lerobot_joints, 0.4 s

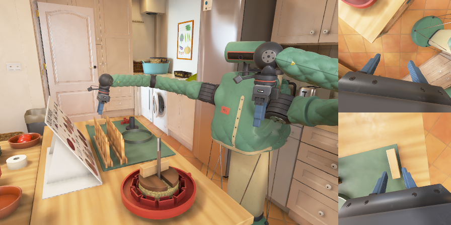R joints 109 83 -101 107 -94 83 34, 696 -621 92, 26 -4 -97, -18 -98 -1, 40. L joints 126 73 -94 131 118 -105 -8, 493 339 262, 0 0 -100, -94 -34 0, 76. Torso joints 545. Base. Camera 1151 673 476, -60 -75 -28, -79 62 2
{"right_j1.pos": 108.6, "right_j2.pos": 83.3, "right_j3.pos": -101.2, "right_j4.pos": 106.8, "right_j5.pos": -94.1, "right_j6.pos": 83.3, "right_j7.pos": 34.0, "right_grip.pos": 36, "left_j1.pos": 125.6, "left_j2.pos": 72.5, "left_j3.pos": -94.3, "left_j4.pos": 131.3, "left_j5.pos": 117.9, "left_j6.pos": -104.8, "left_j7.pos": -8.1, "left_grip.pos": 69, "t1.pos": 545.3, "forward.pos": 0.0, "left.pos": 0.0, "turn_left.pos": 0.0}

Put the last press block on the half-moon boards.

{"right_j1.pos": 106.9, "right_j2.pos": 83.6, "right_j3.pos": -101.7, "right_j4.pos": 107.4, "right_j5.pos": -95.5, "right_j6.pos": 81.3, "right_j7.pos": 34.5, "right_grip.pos": 36, "left_j1.pos": 125.7, "left_j2.pos": 72.5, "left_j3.pos": -94.2, "left_j4.pos": 131.3, "left_j5.pos": 118.0, "left_j6.pos": -104.8, "left_j7.pos": -8.0, "left_grip.pos": 69, "t1.pos": 545.3, "forward.pos": 0.0, "left.pos": 0.0, "turn_left.pos": 0.0}
